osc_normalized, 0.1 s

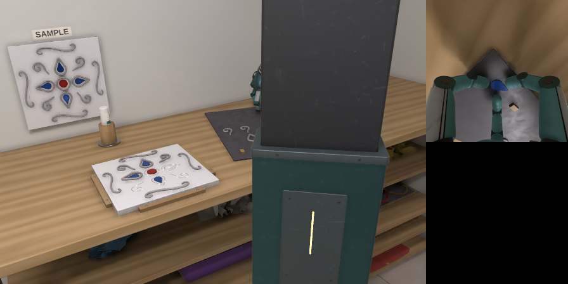R 669 184 9, 0 0 -100, -72 -69 0, 33, tips 0 -25 137, 21 12 137, -21 12 137. Base. Camera -808 30 538, 89 22 -41, 22 -97 -4

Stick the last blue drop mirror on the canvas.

[-0.001, -0.001, -0.009, 0.000, 0.000, 0.000, 0.56, 0.000, 0.000, 0.000, 0.000, 0.000, 0.000, 0.000, 0.000, 0.000, 0.000, 0.000, 0.000]
